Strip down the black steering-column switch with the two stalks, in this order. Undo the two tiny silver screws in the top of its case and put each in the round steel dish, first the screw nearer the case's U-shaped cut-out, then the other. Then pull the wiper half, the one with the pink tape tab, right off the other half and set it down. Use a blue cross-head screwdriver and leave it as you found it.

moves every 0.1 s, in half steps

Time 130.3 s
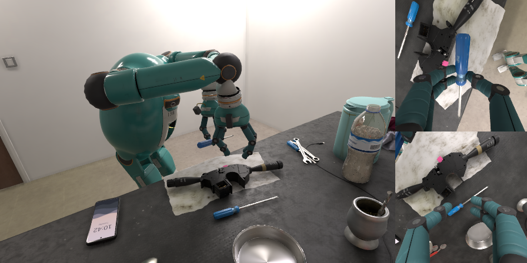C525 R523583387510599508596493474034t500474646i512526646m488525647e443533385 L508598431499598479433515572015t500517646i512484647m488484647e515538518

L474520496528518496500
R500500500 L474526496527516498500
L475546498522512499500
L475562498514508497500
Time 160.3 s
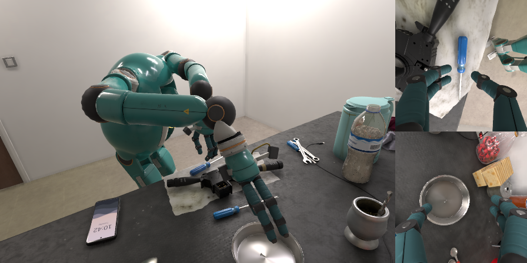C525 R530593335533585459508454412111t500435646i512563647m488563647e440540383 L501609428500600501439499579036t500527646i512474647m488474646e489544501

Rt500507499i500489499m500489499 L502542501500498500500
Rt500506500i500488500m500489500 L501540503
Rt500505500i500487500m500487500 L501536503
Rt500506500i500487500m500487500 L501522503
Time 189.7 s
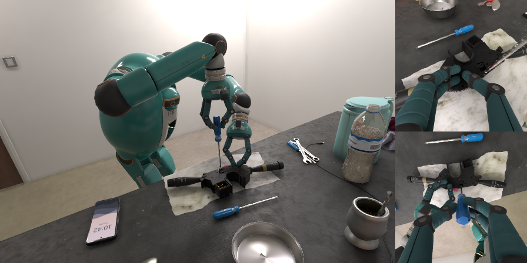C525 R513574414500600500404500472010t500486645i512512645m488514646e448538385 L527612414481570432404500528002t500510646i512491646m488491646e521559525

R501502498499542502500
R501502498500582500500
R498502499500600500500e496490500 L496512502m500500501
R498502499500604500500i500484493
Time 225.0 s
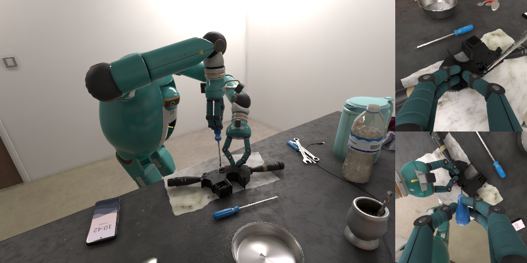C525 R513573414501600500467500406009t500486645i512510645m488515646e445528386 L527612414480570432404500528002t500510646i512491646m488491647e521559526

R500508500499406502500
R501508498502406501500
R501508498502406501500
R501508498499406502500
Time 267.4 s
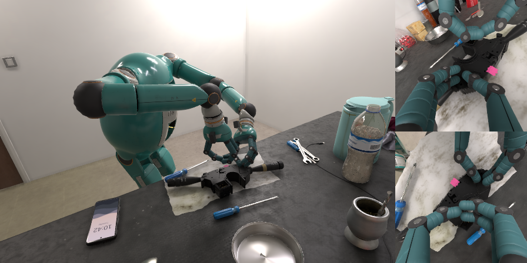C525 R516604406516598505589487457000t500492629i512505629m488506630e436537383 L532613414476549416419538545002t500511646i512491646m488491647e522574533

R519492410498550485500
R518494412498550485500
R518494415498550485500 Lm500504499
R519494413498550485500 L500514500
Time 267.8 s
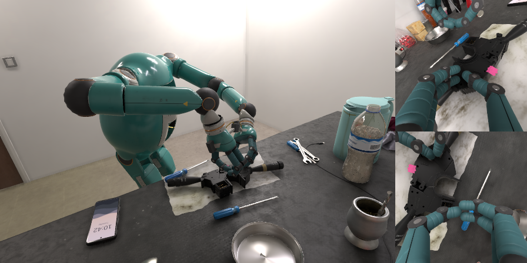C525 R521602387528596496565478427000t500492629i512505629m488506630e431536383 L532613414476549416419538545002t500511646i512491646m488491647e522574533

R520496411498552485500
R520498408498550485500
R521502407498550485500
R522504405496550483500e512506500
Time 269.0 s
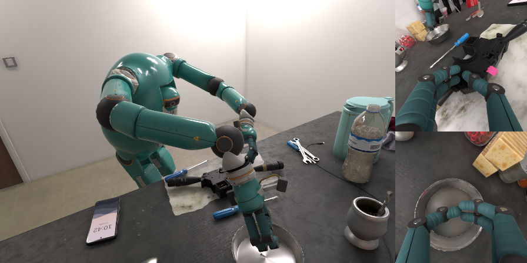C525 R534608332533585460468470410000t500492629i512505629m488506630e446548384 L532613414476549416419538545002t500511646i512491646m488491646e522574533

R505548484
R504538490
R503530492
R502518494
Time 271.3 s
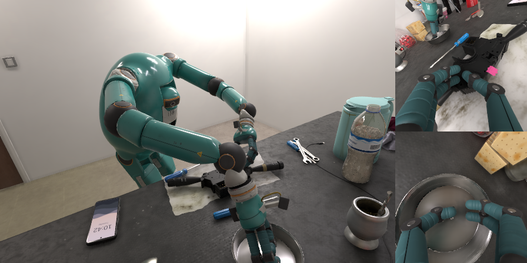C525 R535617329533585459467469411015t500483629i512515631m488515631e450553385 L532613414476549416419538545003t500511646i512491646m488491646e522574533

hold
R501502498
hold
R503500499 L499512502
R501490498 L499498502
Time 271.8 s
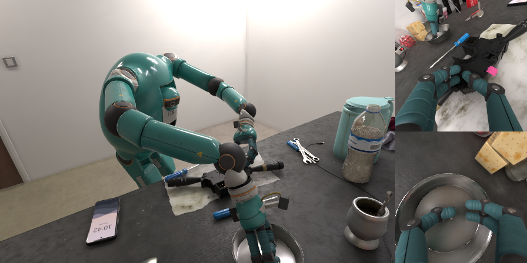C525 R535618329533585459467469411015t500483629i512515631m488515631e450553385 L532613414476549416419538545003t500511646i512491646m488491647e522574533

R501476498e497480498 L497482501
R500464500 L485462498502498501500
R499458502 L472452499502492501500m500499500
R499456502 L467468496501482503500m500497501
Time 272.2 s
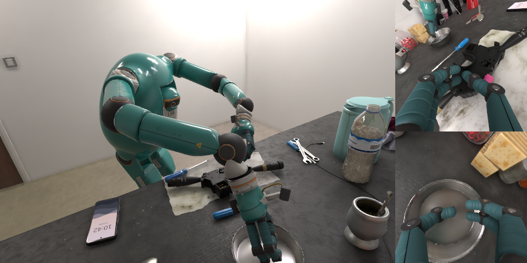C525 R535610329533585459467469411015t500483629i512515631m488515631e448549385 L529606414478550416418537544001t500511646i512491646m488494646e526568536

R499460502 L469488492501474506500e519428503
R499472502 L475498491501476506500e510414488
R498480503 L484496495501482503500m500499500e500418481
R497486508 L484506499501488506500e497458486
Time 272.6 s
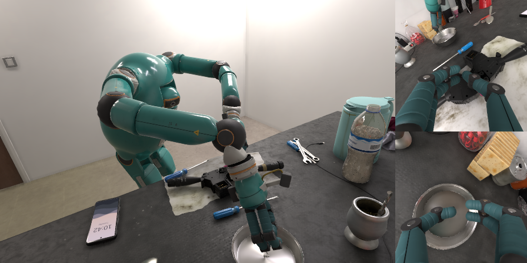C525 R535603330533585459467469411015t500483629i512515631m488515631e447546384 L524605413491550414411535530002t500511646i512491646m488491647e528552534

R497484508 L484504499503488507500e498500499
R498484511 L483506497504484505500e501538506
R495476516 L484500492502476504500e496564507
R491470522 L482500491500470504500e486576503
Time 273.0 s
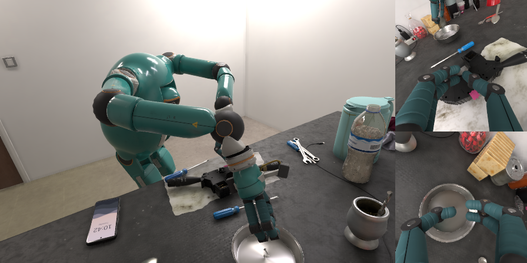C525 R534599332533585459467469411015t500483629i512515631m488515631e445543384 L520606412500552414407531519003t500510646i512491646m488491647e528558535

R490464524 L479496492500466504500e476564492
R491472522 L475502491501464506500e472546480
R494484513 L476502490501466506500
L474502488502466504500
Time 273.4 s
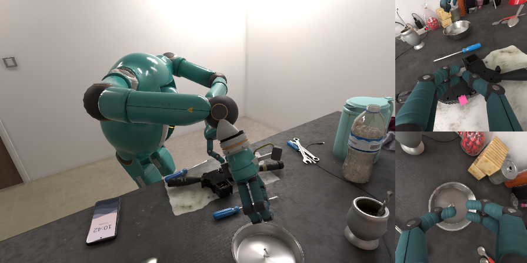C525 R532593337533585458467469411015t500483629i512515631m488515631e441539383 L516605410519552417404528495003t500510646i512491646m488491647e523568531

L474500488502466504500
L473500490501466506500
L473502490501466506500e459498456
L471502489501468506500e460482451
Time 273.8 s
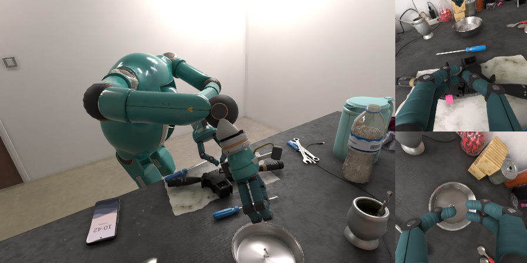C525 R532593337533585459467469411015t500483629i512515631m488515631e441539383 L510604408538554425407524471003t500510646i512490646m488491647e514571522

L471506486502470504500e455476451
L468516487502474504500e454478452
L471524489501486503500e466482467
L479526492e479486480
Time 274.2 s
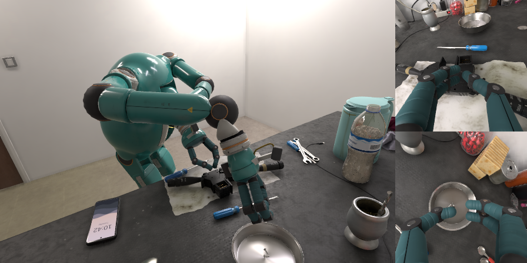C525 R532593336533585459467469411015t500483629i512515631m488515631e441539383 L504607405549555433413522455003t500510646i512490646m488491647e505567513

L490516496e490492489
hold
hold
hold
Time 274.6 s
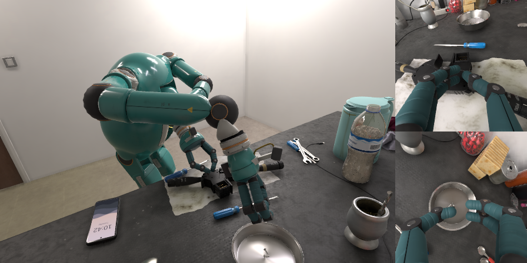C525 R532593336533585459467469411015t500483629i512515631m488515631e441539383 L503609405549555433413522455003t500510646i512490646m488491647e504566512

L500500500
hold
hold
R499498502501500498500
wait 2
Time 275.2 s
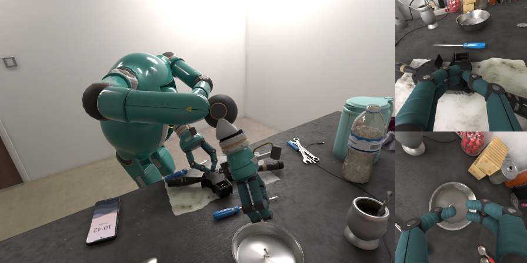C525 R532593337534585459467470411015t500483629i512515631m488515631e441539383 L503609405549555432413522455003t500510646i512490646m488491647e504566512

hold
Rt500500501m500501501
Rt500492508i500508507m500508507
Rt500475516i500527516m500527516
Rt500456517i500543517m500543516
Rt500453508i500548508m500548508
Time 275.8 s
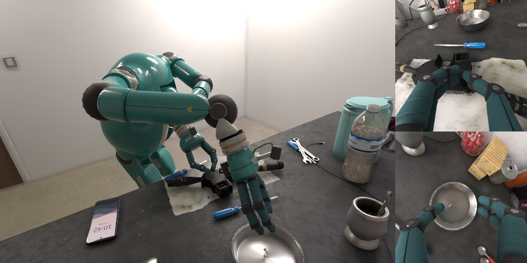C525 R532593337534585459467470411081t500451648i512548649m488548648e441539383 L503609405549555432413522455003t500510646i512490646m488491647e504566512

Rt500469501
Rt500482497i500517497m500518497
Ri500507498
Rm500503499
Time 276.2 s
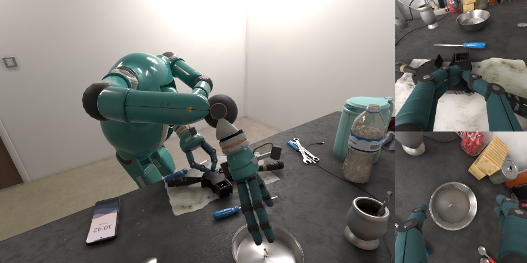C525 R532593337534585459467470411126t500425646i512573647m488573647e441539383 L503609405549555432413522455003t500510646i512490646m488491647e504566512

Rt500501500i500498500m500499500
Rt500511500i500489500m500489500 L500502500
Rt500512500i500488500m500488500 L500506500e498492496
Rt500511500i500489500m500489500 L500510500e499488494
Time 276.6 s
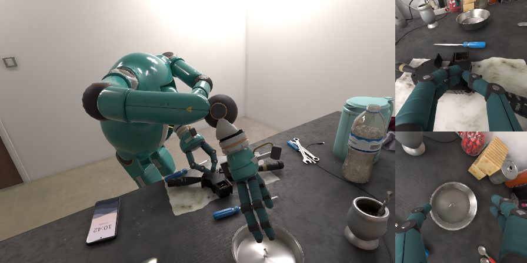C525 R532592337534585459467470411110t500436646i512562647m488563647e441539383 L503610405549555433413522455003t500510646i512490646m488491647e504565512

Rt500508500i500489500m500489500 L500508500e499488494
Rt500506500i500488500m500489500 L498510499e499492494
Rt500505500i500489500m500489500 L500508500e499490494
Rt500506500i500489500m500489500 L499510502e498492496
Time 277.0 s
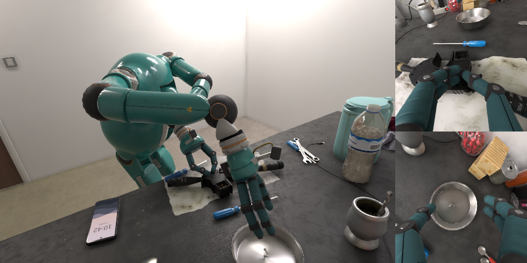C525 R532592337534585459467470411089t500444646i512549647m488550647e441539383 L503612405549555432413522455003t500510646i512490646m488491646e504563511

Rt500507499i500490500m500490500 L500500500e500502500
Rt500508499i500495500m500496500
Rt500509500i500496500m500496500
Rt500505500i500499500m500500499
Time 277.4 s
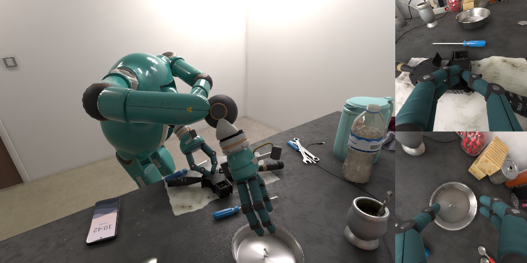C525 R532593337534585459467470411072t500453646i512542647m488543647e441539383 L503612405549555432413522455003t500510646i512490646m488490647e504563511

R500500500t500500501i500496500m500496500
Rt500499500m500496500
Rt500503500i500495500m500494500
Rt500510499i500492499m500492499
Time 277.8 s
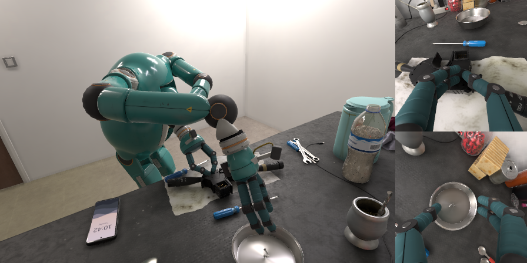C525 R532593337534585459467470411066t500455646i512538647m488538647e441539383 L503612405549555432413522455003t500510646i512490646m488491647e504563511

R500500512497486508500t500504500i500502500m500502500
R500498531494464520500 L500502500e498492496
R501496543492450528500 Le499486494
R502498546491446530500 L500504500
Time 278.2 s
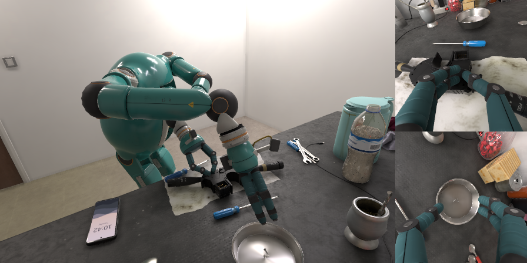C525 R532592344531588464498462407065t500458646i512540647m488540647e441538383 L503612405549555432413522455003t500510646i512490646m488491646e504561511

R502500546492446531500 Le499488494
R505496545492446531500 L500506500
R503498544492446531500 Le498490496
R502498546491446530500
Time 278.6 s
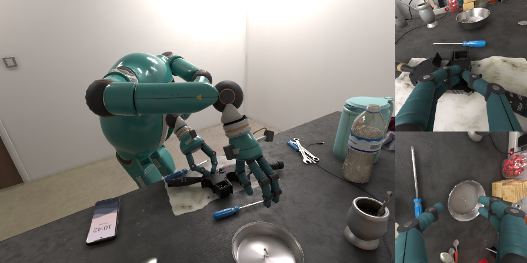C525 R532592354525592469543461418066t500458646i512540647m488541647e443537384 L503612405549555432413522455003t500510646i512490646m488490646e504559510

R502498546491446530500 Lm500501501
R502498546492446531500
R503496547495446527500
R503498544498444525500
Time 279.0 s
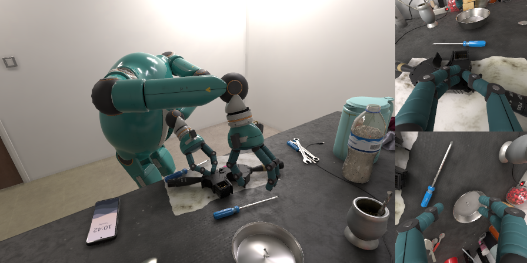C525 R532591364518595473579470446066t500458646i512540647m488541647e446537385 L503612405549555432413522455002t500510646i512490646m488491647e504558510

R503498544500442523500
R503498544501442522500
R502498546502442523500e516492505
R503498544502442523500
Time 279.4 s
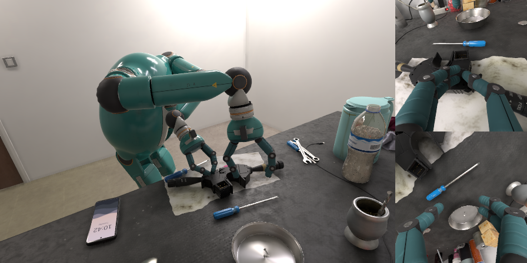C525 R532591374512597480598485486066t500458646i512540647m488541647e449536386 L503612405549555432413522455002t500510646i512490646m488491647e504558510

R503496544501442522500 Lm500500499
R502496546502442520500
R503498544503442521500
R505498545502442523500
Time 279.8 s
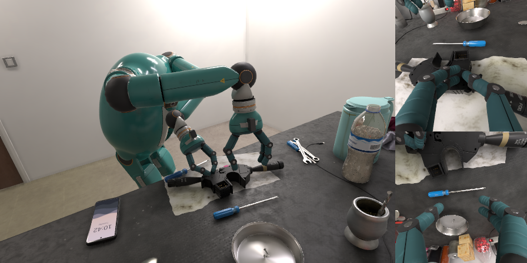C525 R532590384505599485595500530066t500458646i512540647m488541647e454536387 L503612405549555432413522455003t500510646i512490646m488490646e504558510

R503498547504442519500
R502498546507442516500 L499506502m500501501
R501496543510442514500
R502498546510440514500e518496509
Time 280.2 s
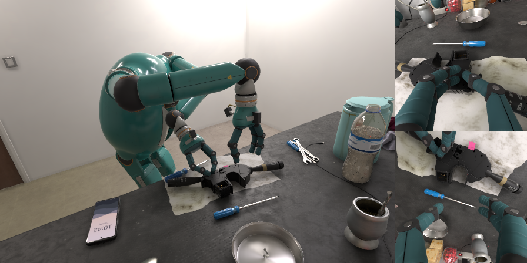C525 R532589394498600491573508568066t500458646i512540647m488541647e458537389 L503612405549555432413522455003t500510646i512490646m488490647e504558510

R503498544511440512500
R503498544511440512500
R502500546512442515500
R503498547512440515500
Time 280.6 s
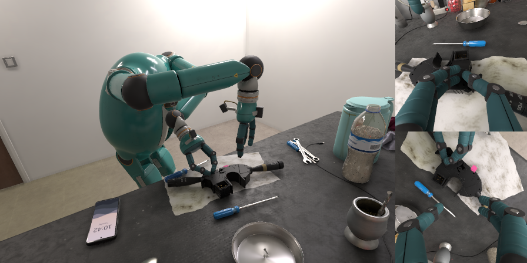C525 R532589403493600496540506592066t500458646i512540647m488541647e463537391 L503612405549555432413522455002t500510646i512490646m488491647e504558510

R502502546511440512500
R498506544511442512500
R490524534508456510500
R480550516504478505500
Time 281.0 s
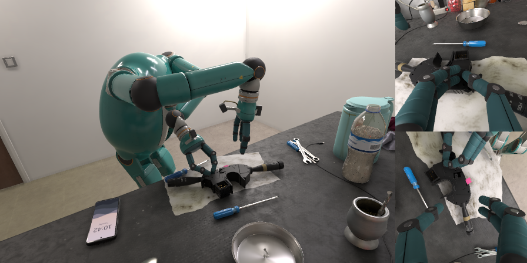C525 R530592413485599499498501600066t500458646i512540647m488541647e468539393 L503612405549555432413522455002t500510646i512490646m488491647e504558510

R475560503502492501500e480516487
R476552497
R485532498
R496516500
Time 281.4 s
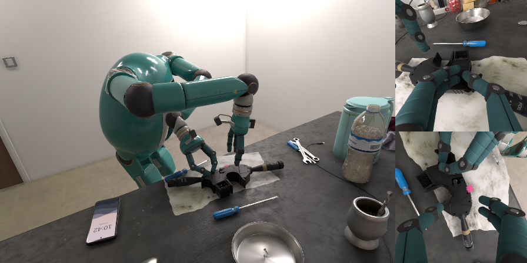C525 R526602413485599499496500600066t500458646i512540647m488541647e464543391 L503612405549555432413522455002t500510646i512490646m488491647e504558510

hold
hold
R500502500
R498512499500498500500 Lm500500499
R498524499 L500508500e496492495
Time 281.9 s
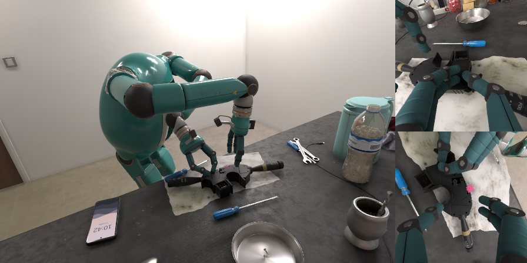C525 R526603413485599499496500600066t500458646i512540647m488541647e464543391 L503612405549555432413522455002t500510646i512490646m488491647e504558510

R497530498500496500500 L500510500e495486492
R497530498 Le497490493
R497532498 L497510501m500500501
R497530498
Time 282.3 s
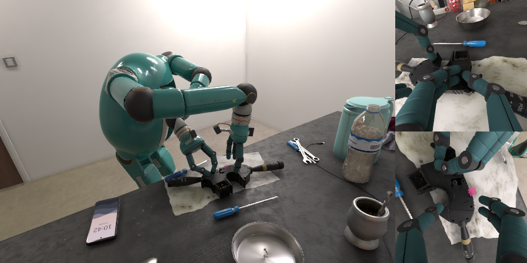C525 R525609413485599499494500600066t500458646i512540647m488541647e463546391 L503612405549555432413522455003t500510646i512490646m488490646e503556509

R497530498 L499512502
R496530500 Lm500501501
R496530500500498500500
R496530500
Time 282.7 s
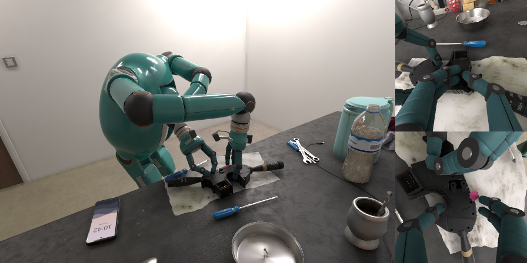C525 R524616413485599499493500600066t500458646i512540647m488541647e463549390 L503612405549555432413522455003t500510646i512490646m488490646e503556509

R498518499 Lm500501501
hold
hold
hold
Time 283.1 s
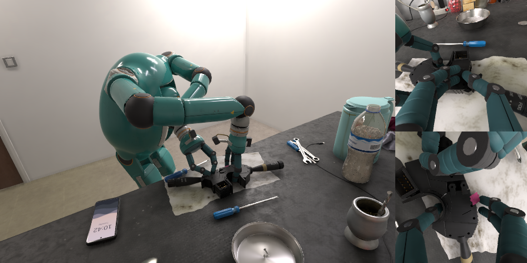C525 R524618413485599499493500600066t500458646i512540647m488541647e462550390 L503612405549555432413523455003t500510646i512490646m488491647e503555509

hold
R502500497
hold
hold
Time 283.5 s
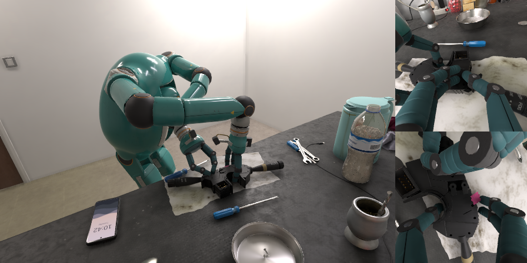C525 R524618413485599499493500600066t500458646i512540647m488541647e462550390 L503612405549555432413523455002t500510646i512490646m488491647e503555509

hold
Rt500505500i500495500m500495500
hold
Ri500495500m500495500
Rt500505500i500495500m500495500
Rt500505500i500495500m500495500
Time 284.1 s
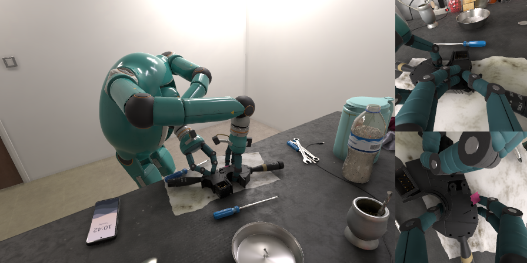C525 R524618413485599499493500600057t500463646i512536647m488536647e462550390 L503612405549555432413523455002t500510646i512490646m488491647e503555509

Rt500501500i500499500m500499500
Rt500511498i500492499m500492499
Rt500521494i500484496m500484496
Rt500528491i500478495m500477495
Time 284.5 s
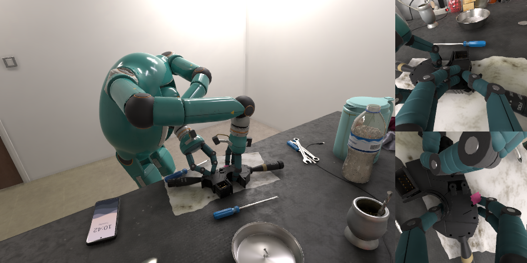C525 R524618413485599499493500600051t500466646i512531646m488536647e462550390 L503612405549555432413523455002t500510646i512490646m488491647e504555509

R501500498i500483495m500477494
Rt500528491i500481496m500474494
hold
hold
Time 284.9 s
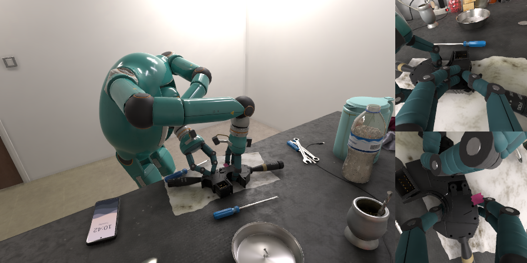C525 R524618413485599499493500600049t500467645i512530646m488535646e462550390 L503612405549555432413523455002t500510646i512490646m488491647e504555509

hold
hold
R501498498
R501492498 Lm500500499
